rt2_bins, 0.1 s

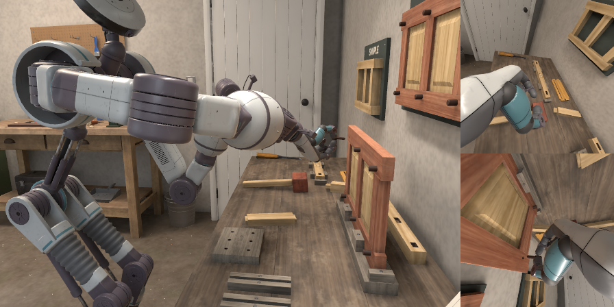R 843 90 261, 75 63 20, -3 34 -94, 0, tips 25 42 134, 28 69 136, 9 56 79. L 646 302 259, 73 -13 -68, -2 -98 18, 12, tips 24 -35 133, 26 -81 136, 9 -54 93. Base. Camera 709 -1045 466, -18 96 -22, 98 18 -2

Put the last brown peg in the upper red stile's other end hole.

0 128 128 128 128 128 128 255 128 128 128 128 128 128 128 128 128 128 128 128 128 128 128 230 128 128 128 128 128 128 128 128 128 128 128 128
